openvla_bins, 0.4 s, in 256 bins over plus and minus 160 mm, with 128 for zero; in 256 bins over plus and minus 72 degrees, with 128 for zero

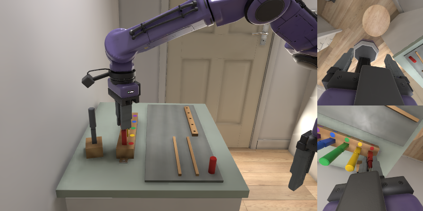R -97 48 679, -2 92 40, 53 35 -77, 17. L 250 137 343, -3 92 40, -58 -34 74, 94. Camera 421, 3 -92 -40

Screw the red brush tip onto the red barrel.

128 128 128 128 128 127 78 128 128 128 128 128 128 255
